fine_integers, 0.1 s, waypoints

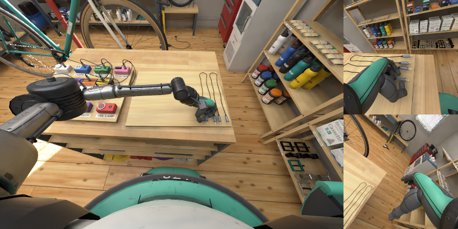R 572 -300 426, 0 0 -100, 100 0 0, 96, tips 15 -12 123, 21 106 124, 4 106 125, -13 107 122, -28 104 102. L 377 -140 5, -32 -20 -93, -53 85 0, 10, tips 17 -29 106, 18 -65 107, 7 -44 74, -10 -40 66, -21 -39 60. Base. Head 3 53. Camera 122 4 468, 51 3 -86, 5 -100 -1
57188,-30021,42594,22190,22217,-23,9600,1495,-1203,12306,2111,10564,12424,395,10633,12532,-1255,10668,12163,-2815,10436,10223,37724,-13972,469,7704,-26620,1479,1032,1745,-2898,10575,1758,-6461,10738,658,-4399,7436,-987,-3985,6621,-2127,-3912,5959,0,0,0,507,9198

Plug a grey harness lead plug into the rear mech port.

57253,-30071,42641,22220,22219,-10,9600,1492,-1201,12307,2112,10562,12425,393,10631,12533,-1256,10666,12164,-2816,10434,10224,37683,-13942,137,7863,-26572,1487,443,1746,-3298,10675,1758,-5961,10837,655,-4409,7518,-1002,-4013,6699,-2087,-3920,5941,4,-16,-4,621,9068
